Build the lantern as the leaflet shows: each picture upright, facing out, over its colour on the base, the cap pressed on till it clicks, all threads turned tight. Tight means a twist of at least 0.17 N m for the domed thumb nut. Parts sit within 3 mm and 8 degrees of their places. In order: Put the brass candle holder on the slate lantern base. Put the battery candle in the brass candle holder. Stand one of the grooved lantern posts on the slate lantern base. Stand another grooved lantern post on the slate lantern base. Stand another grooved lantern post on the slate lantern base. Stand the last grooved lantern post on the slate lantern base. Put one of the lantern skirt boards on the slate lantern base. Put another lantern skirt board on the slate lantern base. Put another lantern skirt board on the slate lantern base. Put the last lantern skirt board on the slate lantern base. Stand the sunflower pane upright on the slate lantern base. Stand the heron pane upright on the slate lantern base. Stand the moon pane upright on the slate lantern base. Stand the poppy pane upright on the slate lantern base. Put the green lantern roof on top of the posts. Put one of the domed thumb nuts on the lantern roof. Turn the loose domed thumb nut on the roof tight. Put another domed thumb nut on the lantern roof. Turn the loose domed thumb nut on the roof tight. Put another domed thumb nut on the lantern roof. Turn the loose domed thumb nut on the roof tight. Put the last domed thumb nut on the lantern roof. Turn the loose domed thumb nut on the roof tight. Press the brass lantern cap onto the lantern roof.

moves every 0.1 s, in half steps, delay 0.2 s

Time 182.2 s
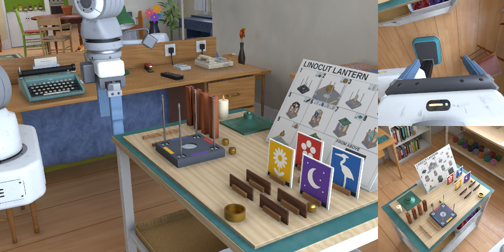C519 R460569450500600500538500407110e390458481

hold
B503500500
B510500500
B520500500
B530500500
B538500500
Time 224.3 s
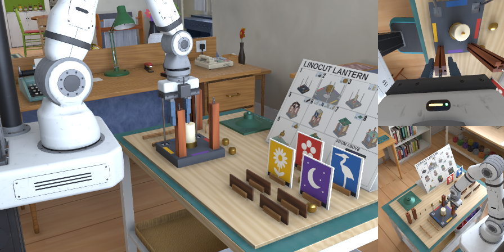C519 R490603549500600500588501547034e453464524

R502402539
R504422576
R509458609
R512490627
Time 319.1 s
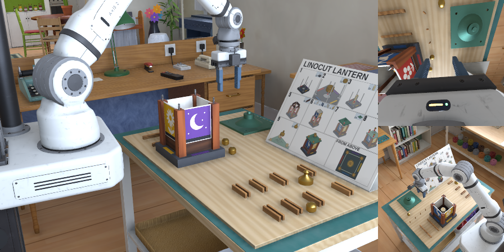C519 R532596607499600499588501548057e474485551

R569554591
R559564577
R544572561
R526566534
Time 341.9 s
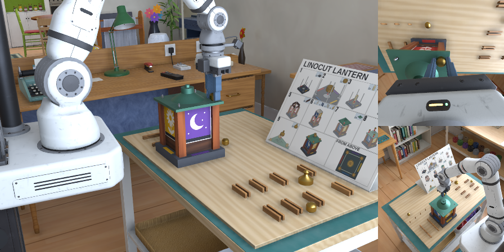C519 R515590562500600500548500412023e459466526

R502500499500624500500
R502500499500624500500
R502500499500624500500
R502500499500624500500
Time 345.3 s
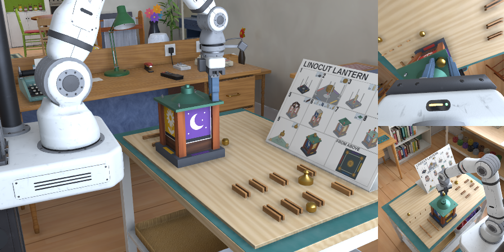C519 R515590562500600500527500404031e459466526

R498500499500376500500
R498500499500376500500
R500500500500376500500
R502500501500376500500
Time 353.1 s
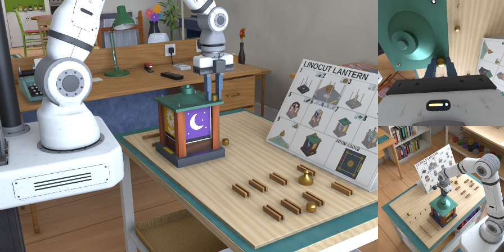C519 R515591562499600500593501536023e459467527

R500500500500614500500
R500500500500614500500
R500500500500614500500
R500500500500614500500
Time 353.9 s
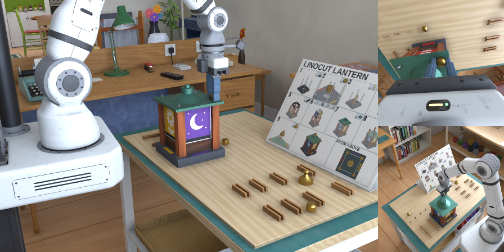C519 R515591562500600500530500405023e459467527

R502500499500614500500
R502500499500614500500
R500500500500614500500
R500500500500614500500
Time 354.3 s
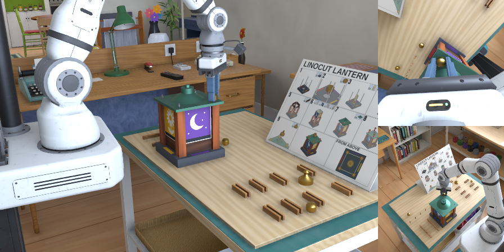C519 R515591562500600500451500413023e459467527

R500500500500590500500
R500500500500548500500
hold
hold
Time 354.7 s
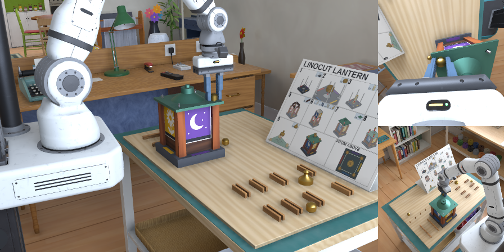C519 R515591562500600499404500473023e459467527

hold
R500500500500502500510
hold
hold
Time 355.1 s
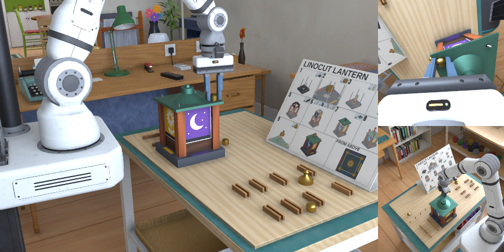C519 R515591562500600499403500475023e459467527

hold
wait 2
R500478500
R501456502500496500500
R499436519500480500500
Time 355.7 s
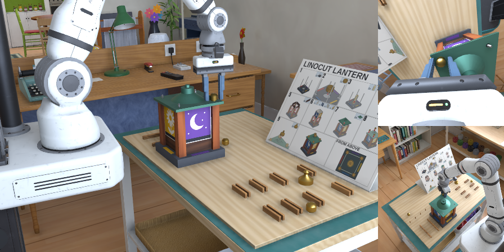C519 R515591562500600499403500476033e459467527

R499438540500462500507
R500466562500444500500
R501502572501434502500
R501526579501428502500
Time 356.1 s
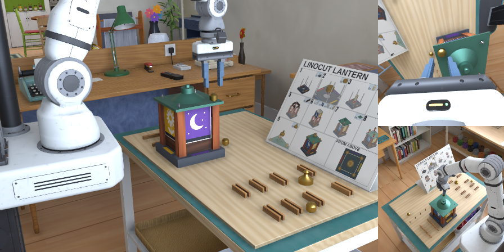C519 R515580566500600500407500463033e454464525

R501532579500426500500
R499534579500426500500
R499536579500426500500
R501538579502426499500
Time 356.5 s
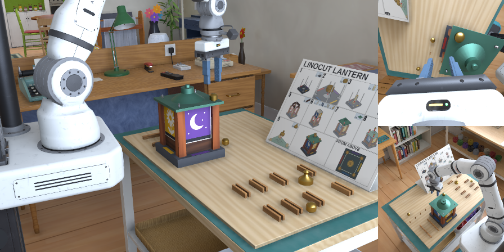C519 R516583582500600499436499423040e459468534

R500540577502426499500
R498540577502428499500
R499544579500428500500
R501546579500426500500
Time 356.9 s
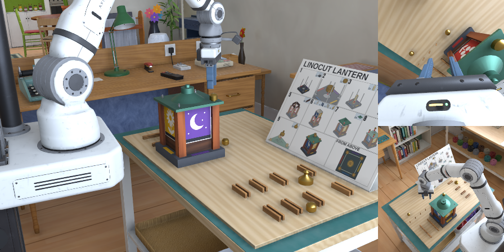C519 R516592600500600499491499400040e465478548

R501548579500426500500
R501548579502426499500
R500550577502426499500
R498554577502426499500
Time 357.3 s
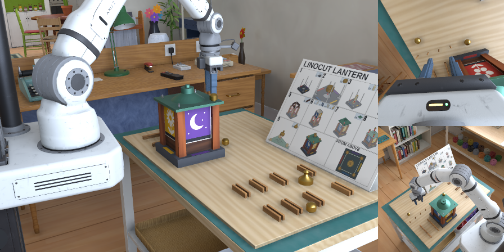C519 R516600615500600499536499407040e468485557

R500560577500428500500
R501572570500436500500
R501580558502446499500
R499572534502466499500
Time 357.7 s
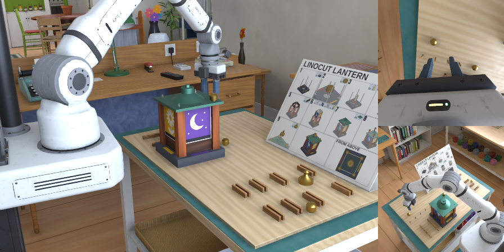C519 R516611631500600499578500438040e471499569

R500552515502484499500
R499526504
hold
hold
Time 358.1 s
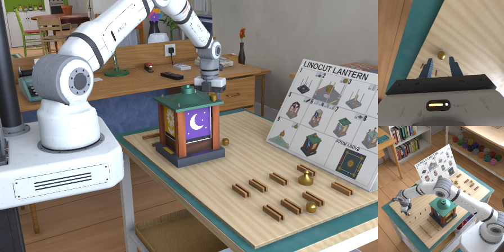C519 R516626639500600499592500461040e474511577

hold
hold
hold
R501518496
R502536493
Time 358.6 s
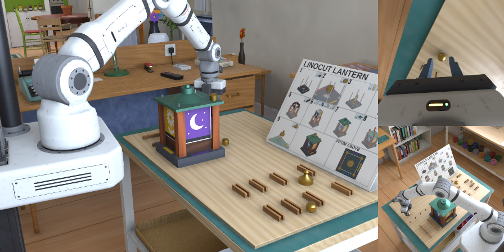C519 R516627639500600500592500461040e474512577

R503546495
R501538498
R500522500
hold
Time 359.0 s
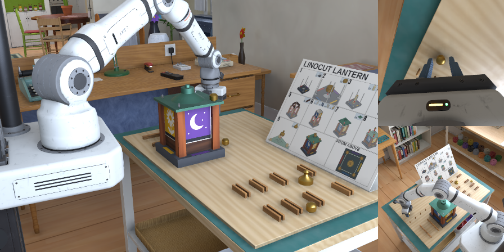C519 R516634638500600500592500461040e475515579

hold
R499500498500500500473
hold
R500500500
hold
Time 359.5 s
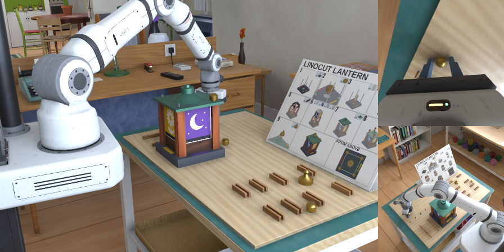C519 R516636638500600500592500461040e476517579

hold
hold
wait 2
R500478500
R499454496500496500500
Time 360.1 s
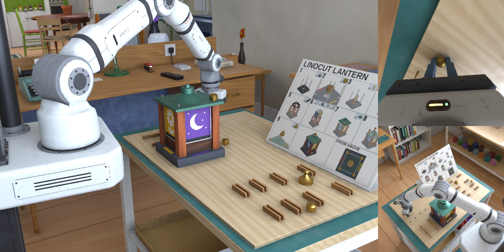C519 R516636638500600500592500461024e476517579

R494424487500480500500
R491410474500464500500
R489414460498446501500
R487430452498434501500
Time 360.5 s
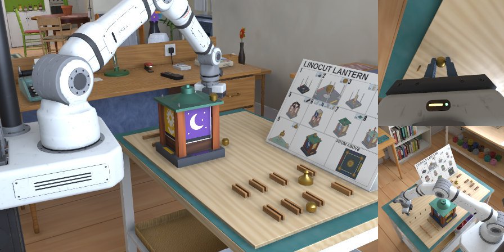C519 R515625637500600500595500470023e473507575

R486444450500430500500
R486450450500430500500
R486452448500428500500
R486452448498428501500
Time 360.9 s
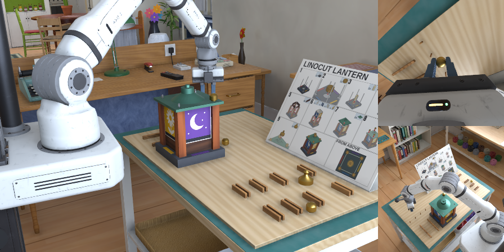C519 R513612628500600500600500509023e470496568

R486452448498428501500
R484452450500428500500
R484452450500428500500
R486452450500428500500
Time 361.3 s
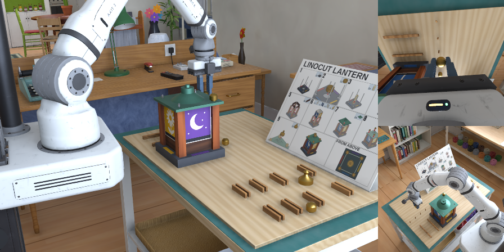C519 R510602617500600500582501557023e466486560

R486452448498428501500
R486452448498428501500
R484452450500428500500
R486452450500428500500
